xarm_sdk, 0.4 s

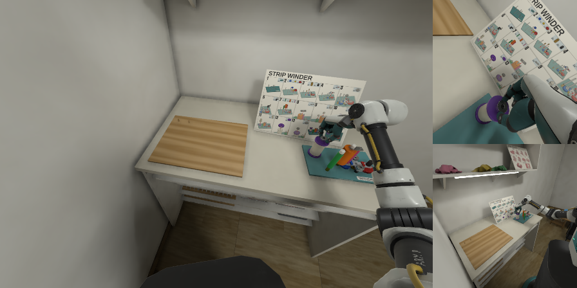R 532 -534 113, 0 0 -100, 99 11 0, 9, tips 13 30 124, 16 64 125, 6 44 70, -10 40 62, -21 40 56. Base. Head -8 43. Camera 101 -19 598, 68 -10 -72, -14 -99 0
arm.set_servo_cartesian([531.7, -533.8, 113.4, -179.8, 0.1, 96.1])
arm.set_gripper_position(83)
arm.move_thumb(13.0, 29.8, 123.8)
arm.move_index(15.6, 64.4, 125.4)
arm.move_middle(6.1, 44.0, 70.2)
arm.move_ring(-10.1, 39.8, 61.9)
arm.move_little(-21.0, 40.0, 55.6)
base.move(0.0, 0.0, 0.0)
head.move(-8.1, 43.1)

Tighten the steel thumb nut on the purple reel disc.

arm.set_servo_cartesian([531.4, -532.0, 113.5, -179.6, 0.0, 49.5])
arm.set_gripper_position(0)
arm.move_thumb(18.0, 45.9, 118.8)
arm.move_index(18.1, 46.3, 119.5)
arm.move_middle(6.2, 44.0, 65.3)
arm.move_ring(-10.0, 40.8, 57.5)
arm.move_little(-21.0, 40.2, 52.4)
base.move(-0.2, 0.0, 0.0)
